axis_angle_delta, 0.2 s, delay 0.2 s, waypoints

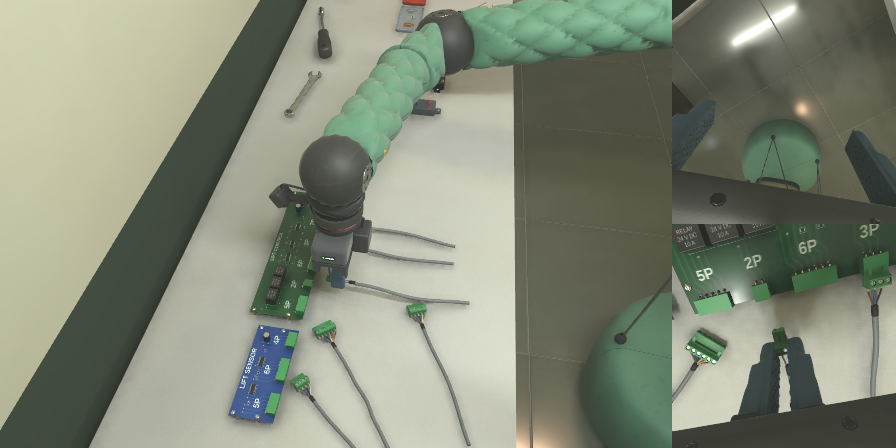R 864 -356 840, 0 0 -100, -72 -70 0, 9. L 733 156 993, 0 0 -100, 0 -100 0, 110. Camera 1154 100 1532, -36 -58 -73, -83 55 -2

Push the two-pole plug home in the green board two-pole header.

right position: 1.5 -0.7 -1.4; rotation: 0.11 -0.27 0.96 0.6; gripper: 0.0
left position: -0.1 -0.1 0.1; rotation: -0.01 -0.87 0.49 0.1
